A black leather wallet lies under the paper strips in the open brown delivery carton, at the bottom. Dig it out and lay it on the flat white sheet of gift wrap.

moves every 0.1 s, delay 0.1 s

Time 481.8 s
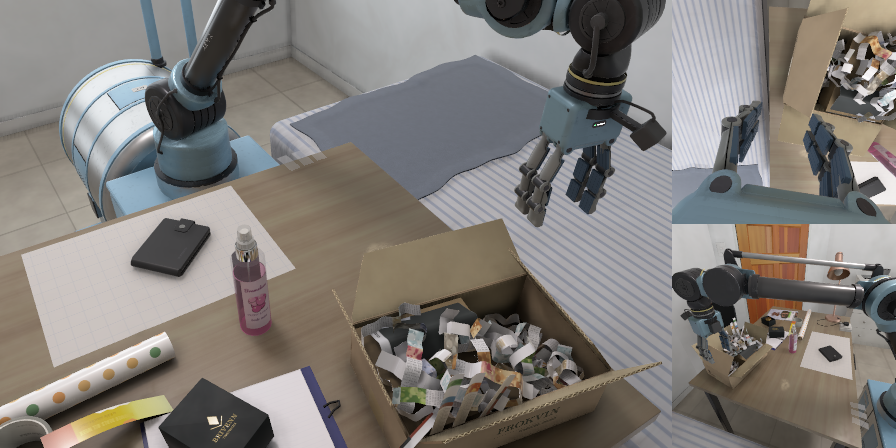C539 R573614410500600499406499467094

R497470527500500500527
R498479519
R499489511
hold
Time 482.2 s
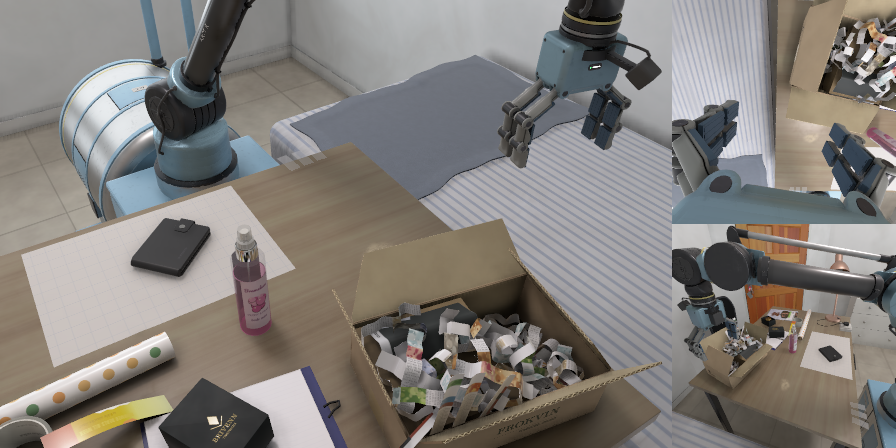C539 R572605419500600499406499467120

R499499500
hold
hold
hold
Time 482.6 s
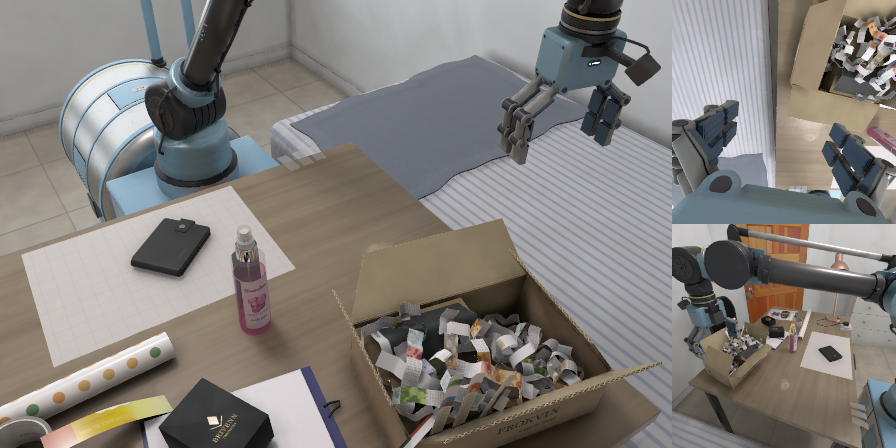C539 R572605419500600499406499467120

hold
hold
hold
hold
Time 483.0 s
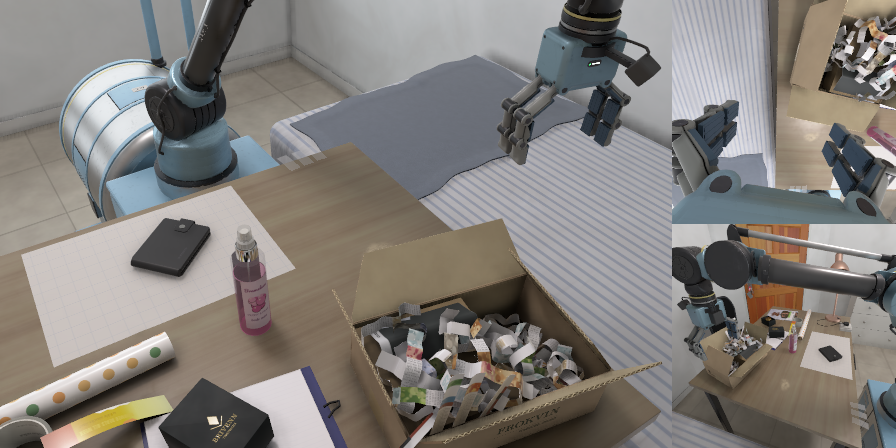C539 R572605419500600499406499467120

hold
hold
hold
hold
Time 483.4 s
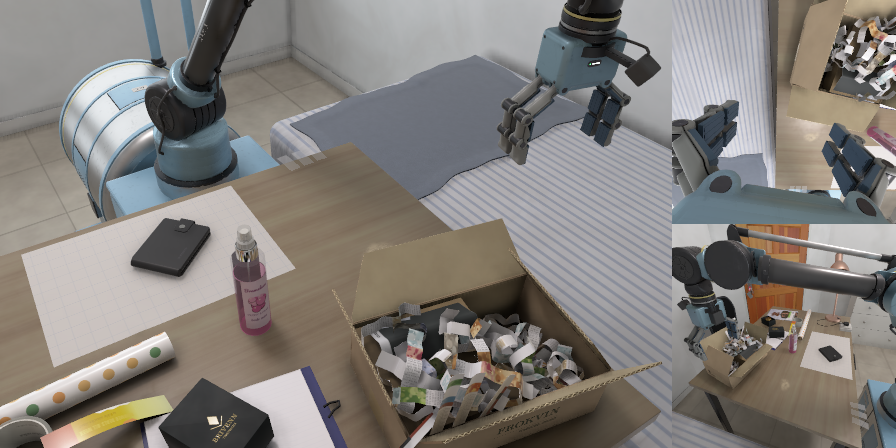C539 R572605419500600499406499467120

done
